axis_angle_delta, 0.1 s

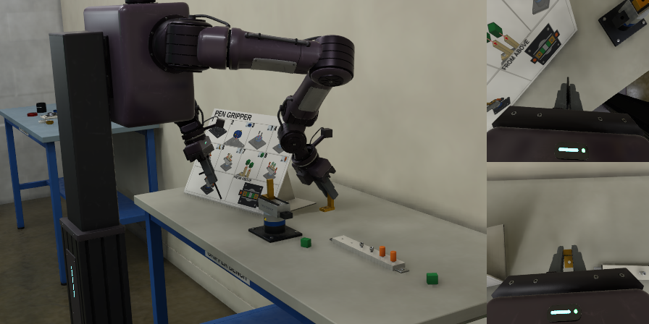R 519 -79 101, 58 5 -82, 8 -100 0, 15. L 320 235 110, 25 -23 -94, -65 -76 1, 5. Base. Camera -551 -1636 621, 45 86 -22, 88 -47 -5

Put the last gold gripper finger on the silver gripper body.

right position: -2.1 0.7 1.7; rotation: 0.01 0.04 1.00 14.5; gripper: 0.0
left position: 0.0 0.0 0.0; rotation: 1.00 0.01 0.09 0.1; gripper: 0.0
base: 0.0 0.0 0.0
